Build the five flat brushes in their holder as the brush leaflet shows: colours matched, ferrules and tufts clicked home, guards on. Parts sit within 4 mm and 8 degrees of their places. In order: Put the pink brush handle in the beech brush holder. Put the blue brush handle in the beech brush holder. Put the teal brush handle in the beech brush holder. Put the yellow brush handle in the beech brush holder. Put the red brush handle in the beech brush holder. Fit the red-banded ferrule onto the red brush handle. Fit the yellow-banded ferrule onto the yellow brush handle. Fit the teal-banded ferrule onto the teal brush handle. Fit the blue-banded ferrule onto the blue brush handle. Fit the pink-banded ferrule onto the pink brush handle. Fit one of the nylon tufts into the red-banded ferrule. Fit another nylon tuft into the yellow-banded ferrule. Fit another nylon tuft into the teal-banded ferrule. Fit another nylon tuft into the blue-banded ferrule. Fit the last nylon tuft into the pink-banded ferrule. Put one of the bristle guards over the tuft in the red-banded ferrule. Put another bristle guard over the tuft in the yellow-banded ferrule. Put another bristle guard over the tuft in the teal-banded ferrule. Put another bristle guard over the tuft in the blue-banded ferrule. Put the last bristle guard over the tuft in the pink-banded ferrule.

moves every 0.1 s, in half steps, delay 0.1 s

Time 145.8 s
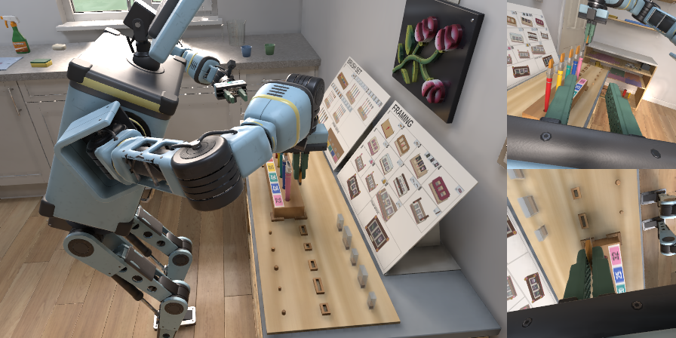C534 R524630440499600500400499492005e482582377 L485624543532496405405499468036e407604638

R485500586e533480552
R486500570
R490502548
R494500532
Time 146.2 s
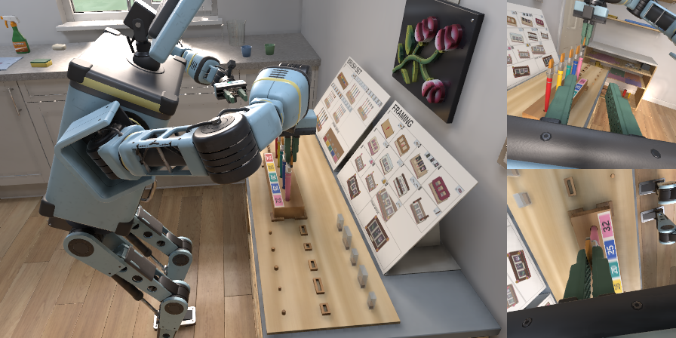C534 R521630456499600500400499492005e488578387 L485624543532496405405499468036e407604638

R497500515
R500500504
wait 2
R502506501
R501512503503500499500
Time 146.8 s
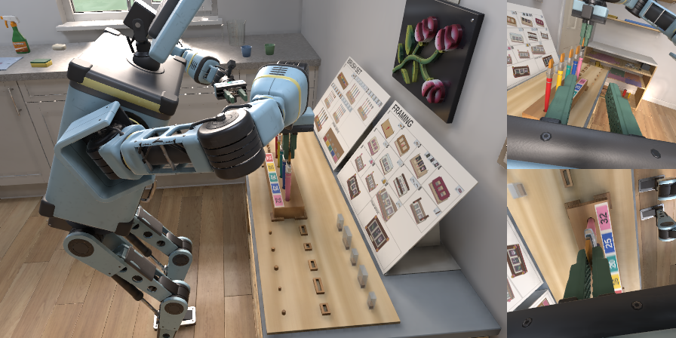C534 R521630458499600501400499492005e489579388 L485624543532496405405499468036e407604638

R501514503
R500514500
R498516499
R500520500
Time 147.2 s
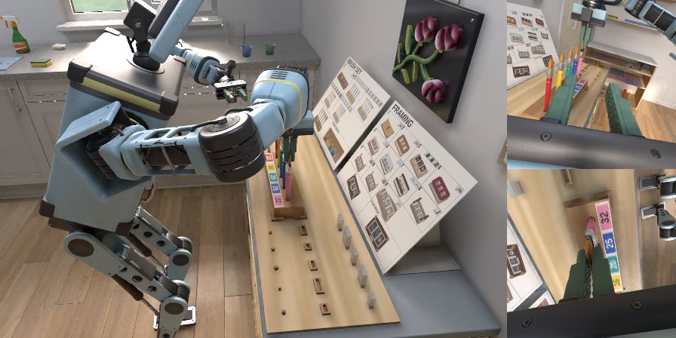C534 R521633459499600502400500492005e489580388 L485624543532496405405499468036e407604638

R500524500
R500526500
hold
hold
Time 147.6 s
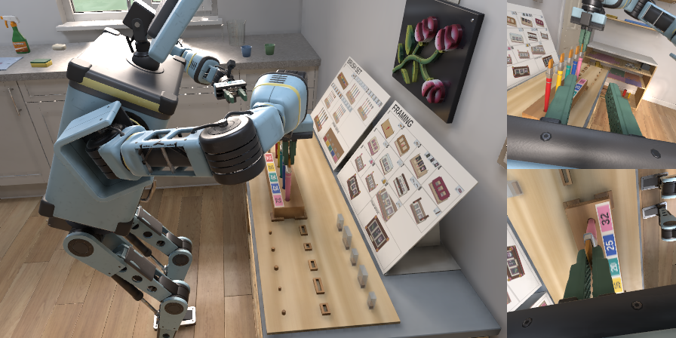C534 R521635459500600502400501492005e489581388 L485623543532496405405499468036e407604638

R501514498
R501502498
R501494498
R500488500502500501500
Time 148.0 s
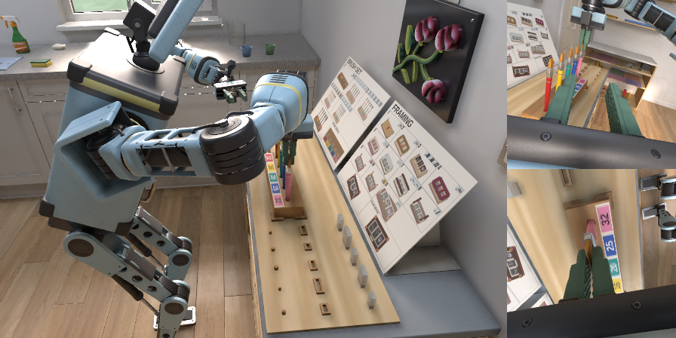C534 R521635458499600501400499492005e489581388 L485624543532496405405499468036e407604638

R499488502
hold
hold
hold
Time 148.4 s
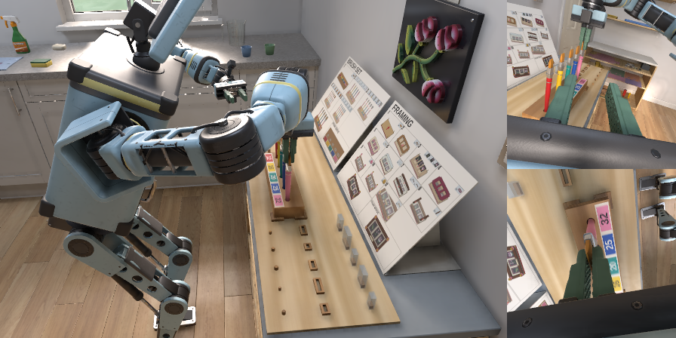C534 R521633458499600502400499492005e489580388 L485624543532496405405499468036e407604638

R500506500
R500512500500500500528
R500512500
hold
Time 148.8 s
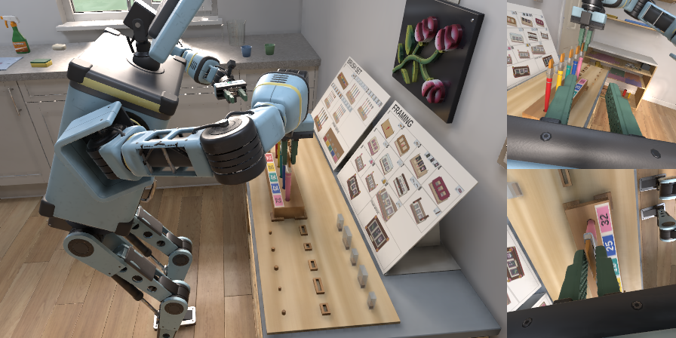C534 R521635458499600501400499492026e489581388 L485624543532496405405499468036e407604638

hold
R500496500
R500476500e494482501
R503456495
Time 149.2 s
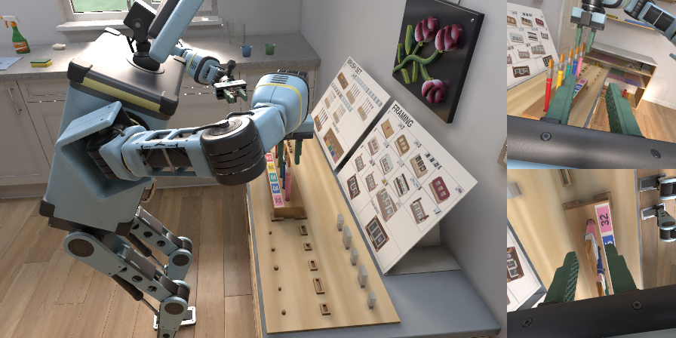C534 R521633458499600502400499492033e489580388 L485624543532496405405499468036e407604638

R514454471
R528462442
R538478420
R542494408
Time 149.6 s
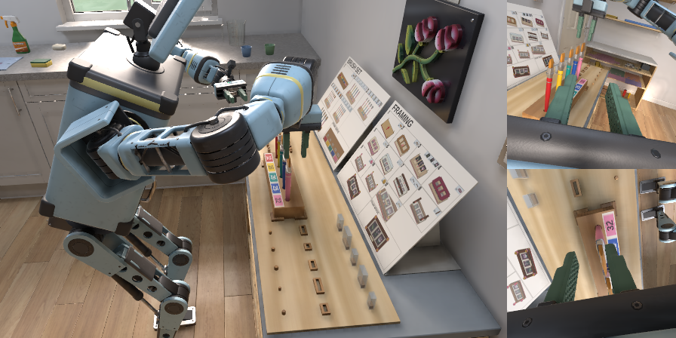C534 R526625447499600502400499492033e485579382 L485624543532496405405499468036e407604638

R544502407e476516460
R544502407e477508469
R544506407
R544508407
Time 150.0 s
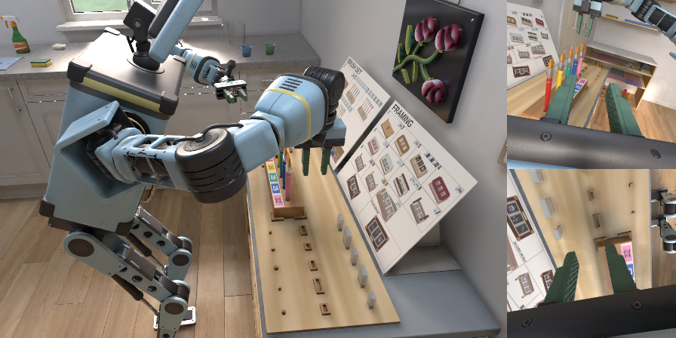C534 R536626426499600502400499492033e480582375 L485624543532496405405499468036e407604638

R544512407
R545516408
R544522409
R543528411e499512494
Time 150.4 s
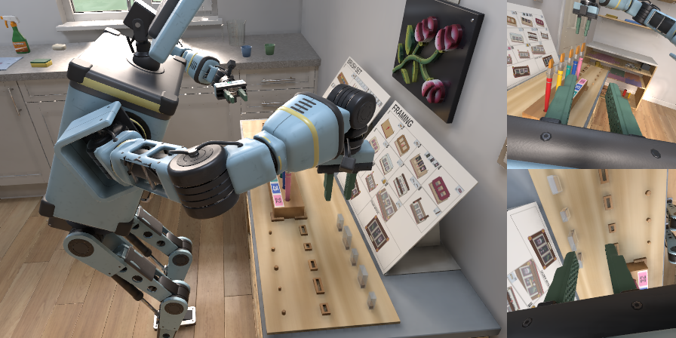C534 R545629405498600502400498492033e478586371 L485624543532496405405499468036e407604638

R541536415e499510497
R540542416
R537554421
R533566431498500499500
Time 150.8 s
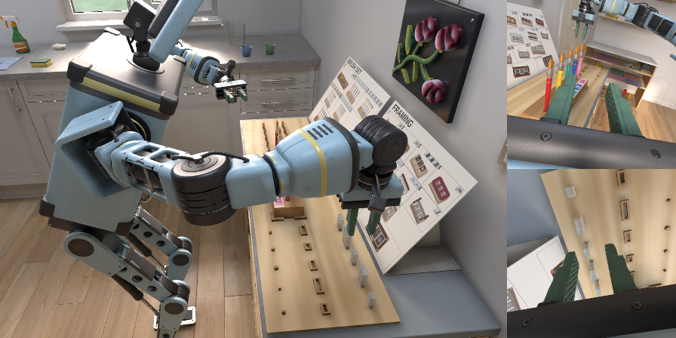C534 R553639386498600502400498492033e479590371 L485624543532496405405499468036e407604638

R530578443
R524586456
R515582474498500499500
R506570487
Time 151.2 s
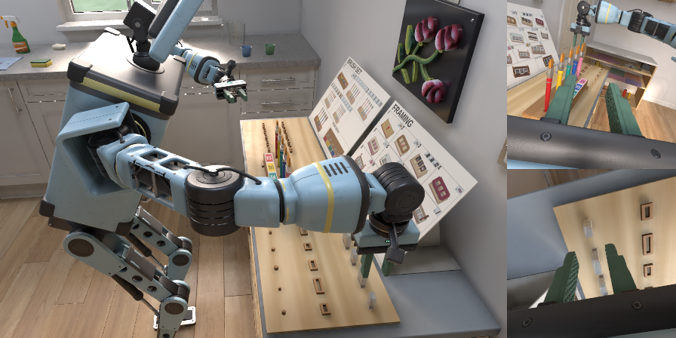C534 R558657376498600501400498492033e482598373 L485624543532496405405499468036e407604638

R503550495
R501532498
R502516501
hold
